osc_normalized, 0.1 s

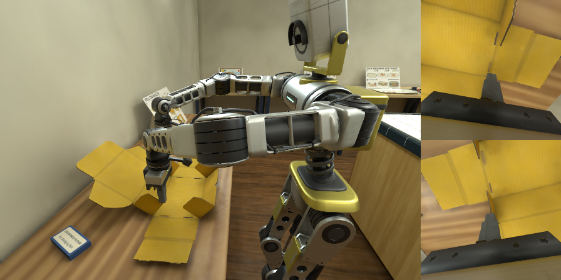R 562 -92 113, 0 0 -100, 1 100 0, 0. L 508 153 81, 2 0 -100, 1 100 0, 0. Base. Camera 302 670 517, 9 -91 -40, -100 -9 -1

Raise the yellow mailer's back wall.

[-0.026, 0.002, -0.019, 0.001, -0.009, 0.000, 1.00, -0.013, 0.002, 0.009, 0.000, 0.000, 0.000, 0.99, 0.000, 0.000, 0.000]
